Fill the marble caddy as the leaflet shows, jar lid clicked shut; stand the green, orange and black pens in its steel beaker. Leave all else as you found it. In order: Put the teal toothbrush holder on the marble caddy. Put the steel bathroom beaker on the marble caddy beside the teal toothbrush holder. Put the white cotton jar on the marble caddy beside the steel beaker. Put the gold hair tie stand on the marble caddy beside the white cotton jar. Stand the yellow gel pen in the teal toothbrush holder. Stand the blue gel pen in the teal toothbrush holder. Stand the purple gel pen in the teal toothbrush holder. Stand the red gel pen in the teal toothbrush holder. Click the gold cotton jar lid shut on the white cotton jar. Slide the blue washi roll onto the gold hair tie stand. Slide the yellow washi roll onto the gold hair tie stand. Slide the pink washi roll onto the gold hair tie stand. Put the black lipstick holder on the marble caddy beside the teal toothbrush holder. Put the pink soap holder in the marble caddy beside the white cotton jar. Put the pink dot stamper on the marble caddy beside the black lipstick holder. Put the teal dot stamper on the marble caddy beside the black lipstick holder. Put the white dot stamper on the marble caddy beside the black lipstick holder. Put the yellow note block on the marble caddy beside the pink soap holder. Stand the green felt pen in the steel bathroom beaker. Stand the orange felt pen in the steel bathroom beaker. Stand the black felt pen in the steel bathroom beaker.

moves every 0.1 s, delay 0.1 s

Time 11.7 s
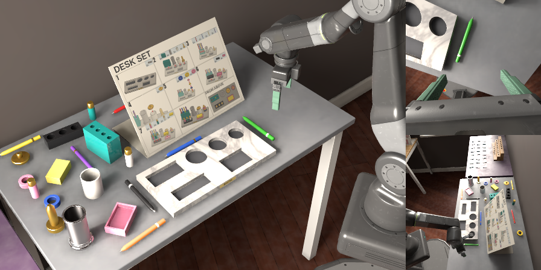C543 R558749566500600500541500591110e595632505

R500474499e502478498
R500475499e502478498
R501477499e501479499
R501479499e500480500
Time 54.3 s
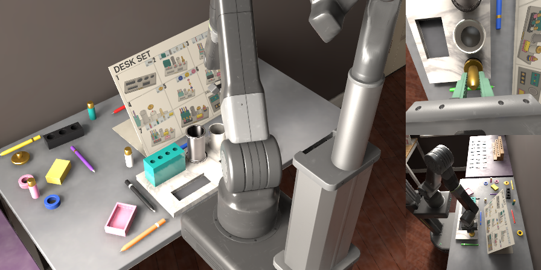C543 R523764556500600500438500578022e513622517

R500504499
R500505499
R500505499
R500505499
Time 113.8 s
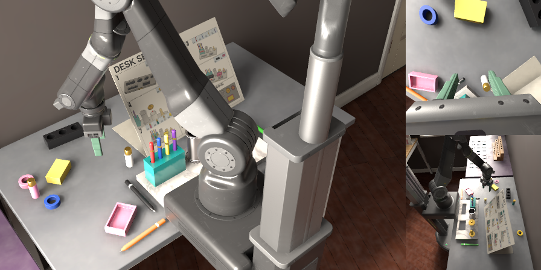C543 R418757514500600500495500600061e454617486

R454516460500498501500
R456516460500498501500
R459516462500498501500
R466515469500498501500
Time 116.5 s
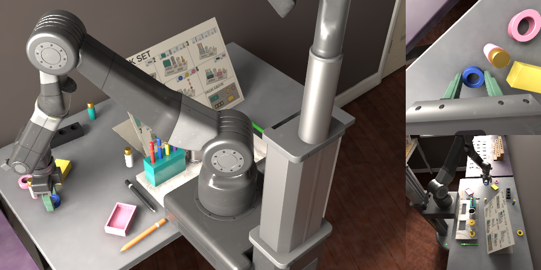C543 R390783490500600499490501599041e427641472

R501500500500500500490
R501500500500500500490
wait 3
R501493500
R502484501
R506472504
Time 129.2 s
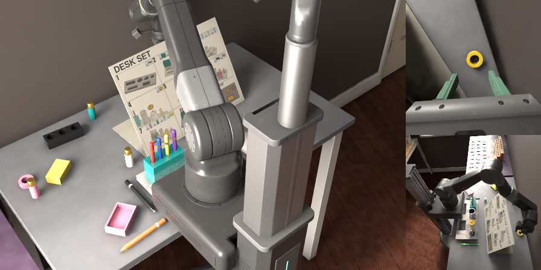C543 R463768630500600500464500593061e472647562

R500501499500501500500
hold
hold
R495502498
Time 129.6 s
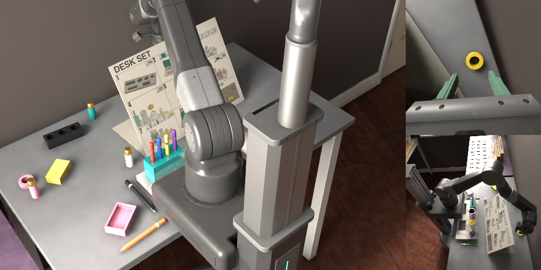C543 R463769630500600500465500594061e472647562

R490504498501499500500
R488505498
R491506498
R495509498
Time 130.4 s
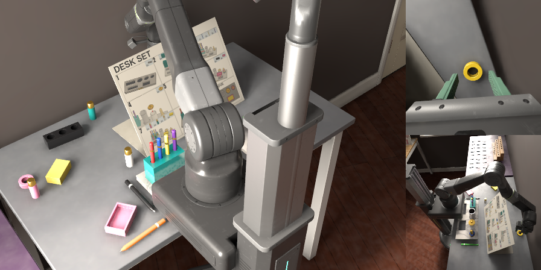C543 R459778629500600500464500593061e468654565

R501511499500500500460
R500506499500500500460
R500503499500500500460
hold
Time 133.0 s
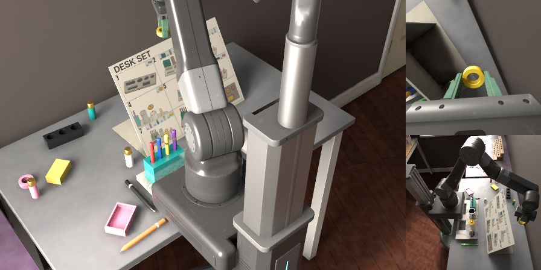C543 R467720620495600506473493596042e482618535

R527460469502503502500
R533476461501502501500
R538493456500502500500
R539511456500503499500
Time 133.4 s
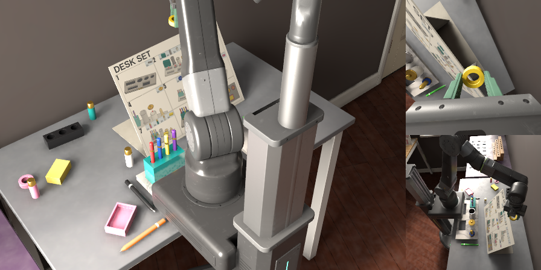C543 R481709605494599509477490597042e492607518

R537523457499502499500
R535531460498502499500
R534535461498502499500
R532538462497502498500
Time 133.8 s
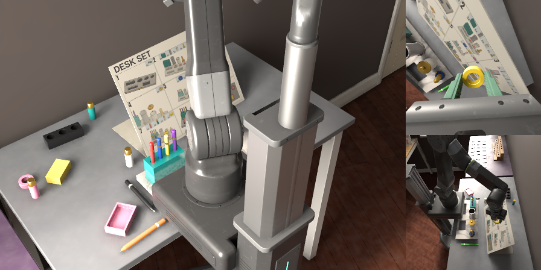C543 R496722587495600507480492598042e497604511

R531539463497502498500
R531540464498502498500
R530540464498502498500
R529539464498502498500
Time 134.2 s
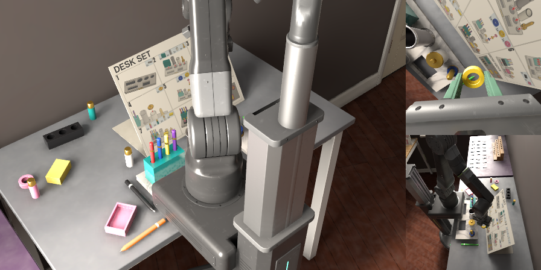C543 R510739571497600503483496598042e500606516

R527536467498502498500
R522530472498502499500
R517523478498501499500
R512517484499501499500
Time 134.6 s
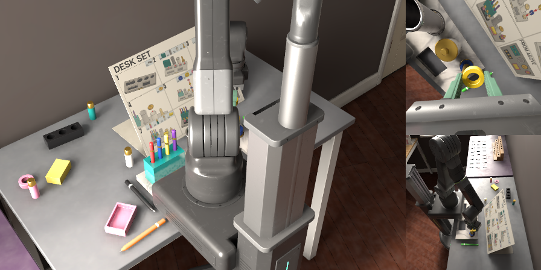C543 R520753559499600500485500599042e504610525

R508512489
R504506494
R501501497
hold
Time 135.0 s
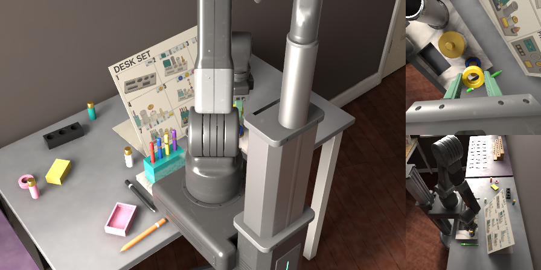C543 R522756556499600500486500599042e506611528

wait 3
R500499500
R500500501
hold
hold
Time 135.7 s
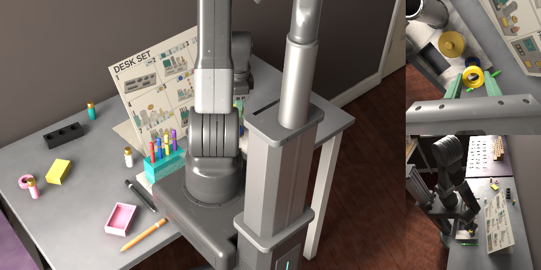C543 R522756557499600500486500599042e506611529

hold
R500506498500500499500
R500514497
R500521498
R500524499500500500500
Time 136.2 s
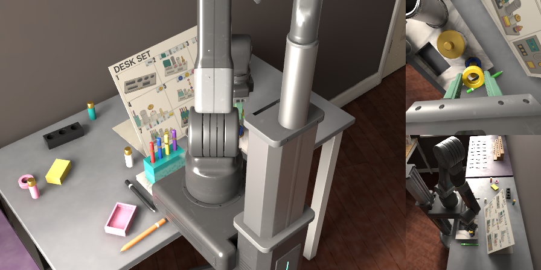C543 R523761556500600500486500599042e506615535

R500524500
R500521500
R499516499
R499511499
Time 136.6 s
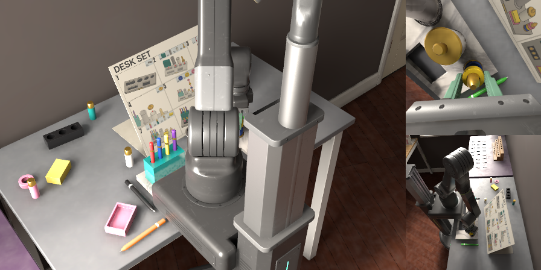C543 R523771556500600500486500599042e506622545

R500505499
R500501499
hold
hold
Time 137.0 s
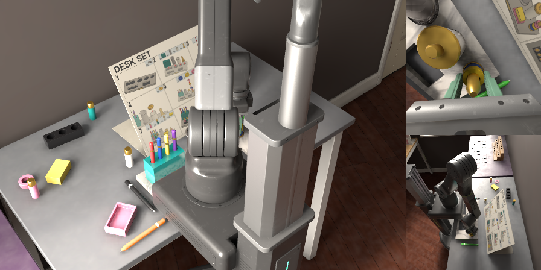C543 R523773556500600500486500599042e506624547

R499500499500500500511
hold
hold
hold
R500496499
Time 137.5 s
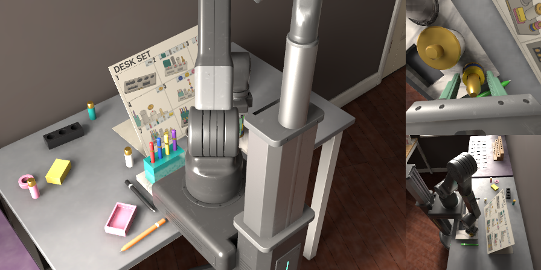C543 R522773556500600500486500599053e506624547

R500487499
R500476499
R500465499
R500455499
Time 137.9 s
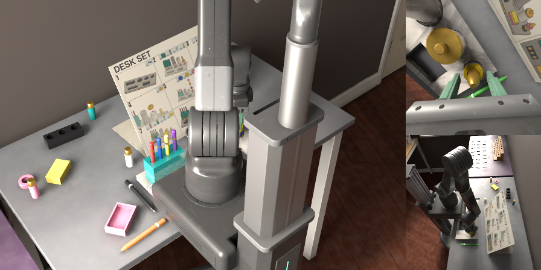C543 R523763556500600500486500599053e506616536

R500446499
R500439499
R500433499
R500430500
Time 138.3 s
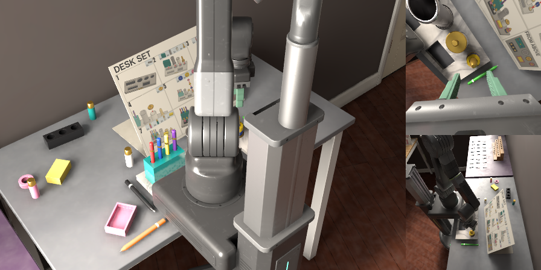C543 R523737556500600500486500599053e505602507

R499429500
R499429499499501500500
R500428500
R499429500
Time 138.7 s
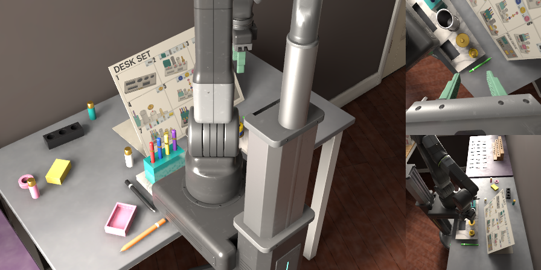C543 R523706556500600500487500599053e504599480

R497430499
R489437497500500500508
R473453493
R457473488
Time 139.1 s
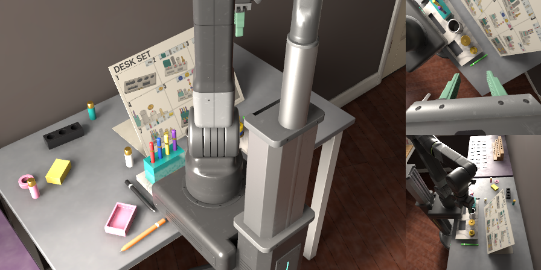C543 R517680554500600501487500599061e504599465

R444495485
R436512482499501501500
R433519482
R432521482
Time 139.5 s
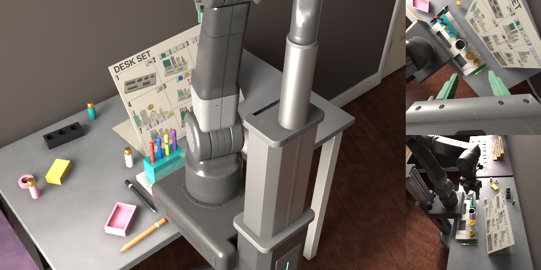C543 R492682547501600500488500599061e512600460

R432522481
R433523480
R433522481
R432522481
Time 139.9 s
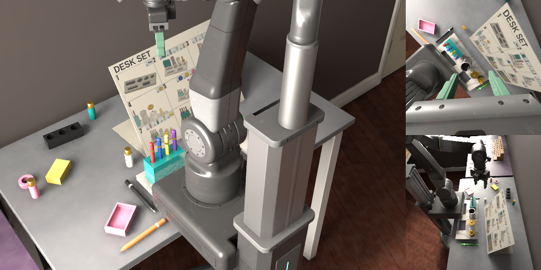C543 R463691539501600500488500599061e514599469

R431522480500501501500
R432522480
R432522480
R432522481
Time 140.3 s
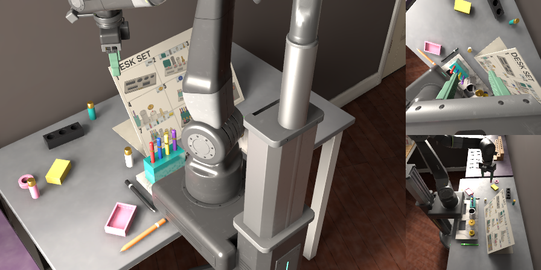C543 R434700530501600501489500599061e499599480

R432523480
R433523480499501501500
R433522480
R433522480
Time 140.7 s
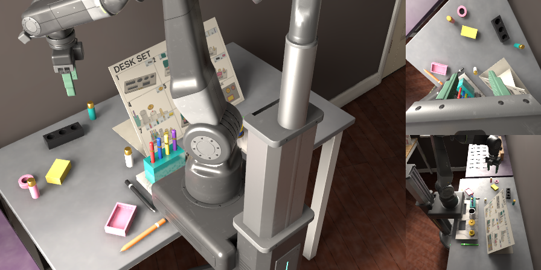C543 R405709522501600500489500599061e475603486

R433523480
R435526481
R439533482
R449544484
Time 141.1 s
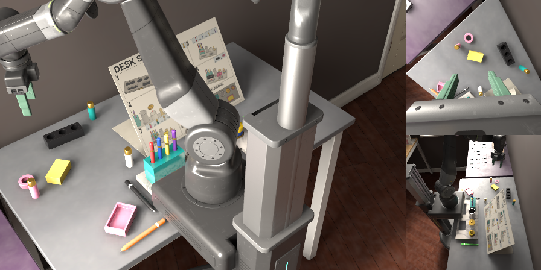C543 R377720514501600500489500599061e451613486

R465558489500501501500
R481567494
R493570498
R499566499
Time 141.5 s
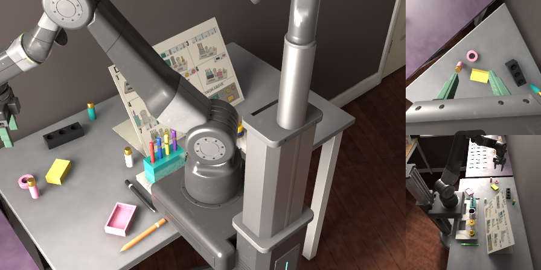C543 R367747511501600500490500600061e432626487

R501555499
R501542499
R501531499
R501521500500500501500
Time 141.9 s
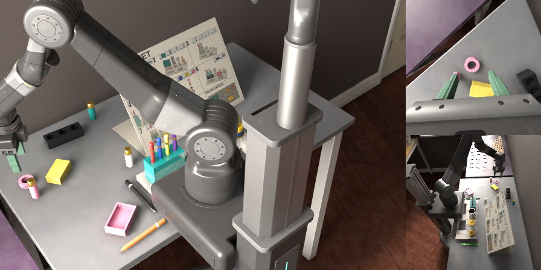C543 R367766511501600500490500600061e422637488

R501509500
hold
R501499500
hold
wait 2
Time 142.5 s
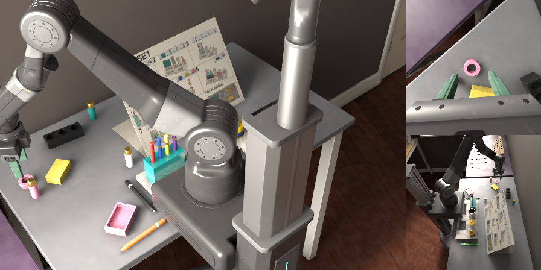C543 R367769511500600500490500600061e421638488

R502499500
R503499500
hold
hold
R501506499
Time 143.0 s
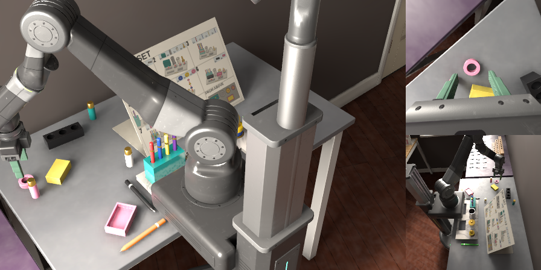C543 R367769511500600500490500600061e421638488

R501515498
R501523497
R502527497
R502522498
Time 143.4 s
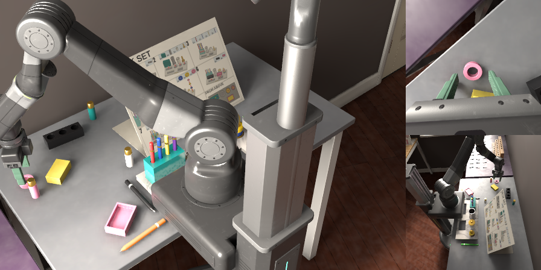C543 R367778510500600500490500600061e416644488

R501515500500500500460
R501508500500500500460
R501503500500500501460
R501500500
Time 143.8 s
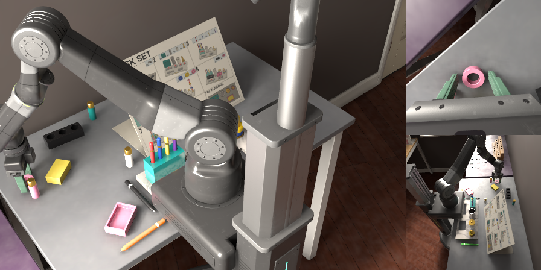C543 R367783510500600500490500600043e414647488

R501499500500500500460
R501499500500500500490
R501499500500500500490
R501499500500500500490
hold
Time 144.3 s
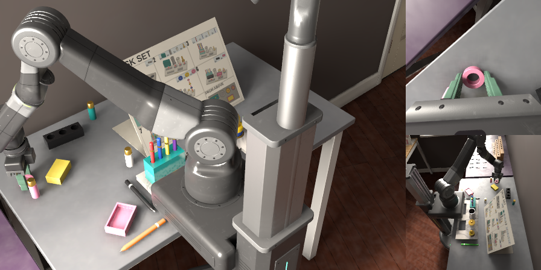C543 R367783510500600500490500600042e414647488

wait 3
R502492500
R503485501
R510478510500499501500
R521475520499498501500
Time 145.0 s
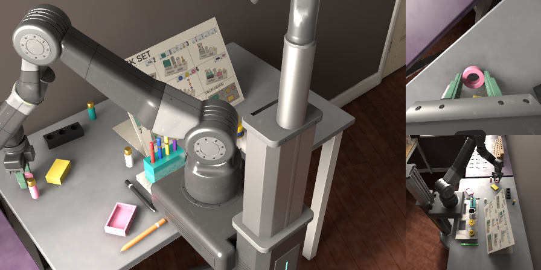C543 R367780510500600500490500600042e416645488

R534471524498497501500
R545470522497496500500
R553472517497496500500
R557476514498496499500
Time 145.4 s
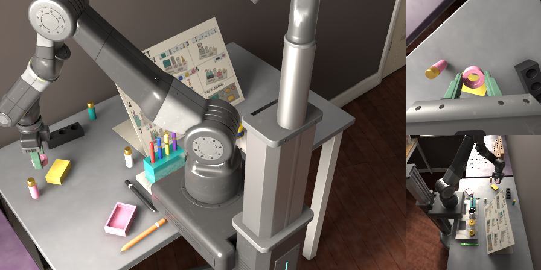C543 R383767520498600496485503599042e431629496

R560479512498496499500
R561480510498496499500
R562482509498496499500
R563483509498496499500
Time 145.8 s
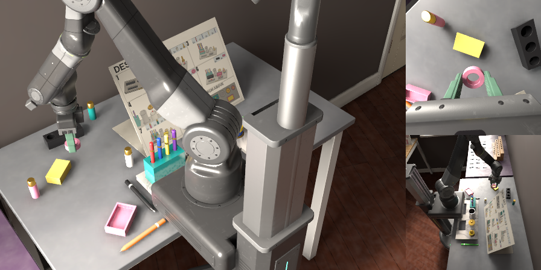C543 R409758525499600493479507598042e447617500

R563484509498496499500
R562485510498497499500
R561486512499497499500
R562487514500496499500
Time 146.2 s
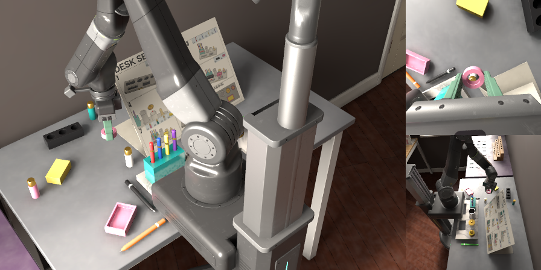C543 R436751529499599490474510596042e464609502

R562489517500496500500
R561492519501497500500
R560494521501497499500
R560495522502497499500
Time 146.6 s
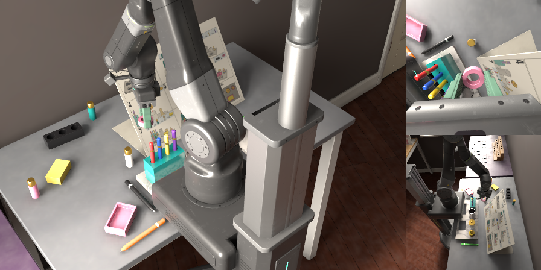C543 R462747537499599490469509595042e479605505

R560497523503498499500
R561500523503497499500
R560505522503497499500
R560509521503498499500
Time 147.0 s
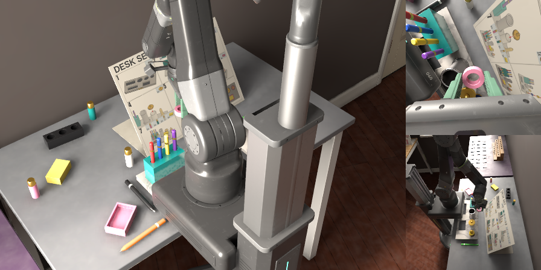C543 R488746546499600493465506593042e491605511

R558513519503498499500
R555516517504497499500
R546516513
R536514509503499499500
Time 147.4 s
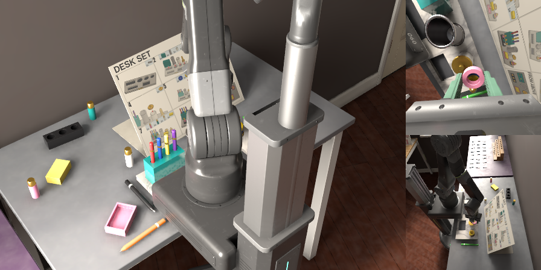C543 R512752554499600497462502592042e501609523

R525510506502499499500
R517507504501499499500
R508504503
R502501501
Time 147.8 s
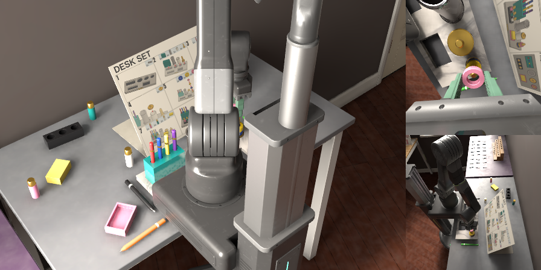C543 R522756556499600499460500592042e506611528

hold
hold
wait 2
R499500498
R498500498
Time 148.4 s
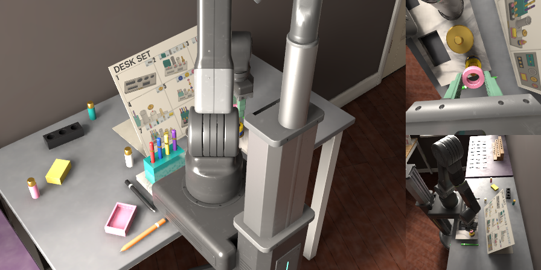C543 R522756556500600499460500592042e505611529

hold
hold
hold
R501501500501500500500
R502502501
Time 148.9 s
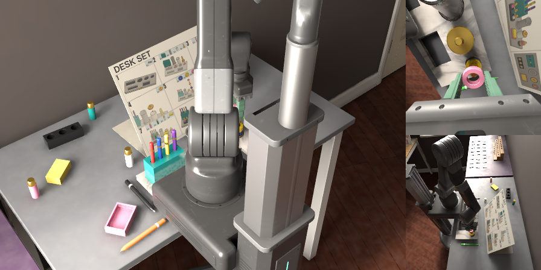C543 R522757556500600500460500592042e505611529

R501506500
R500510500
R500516499
R500519499
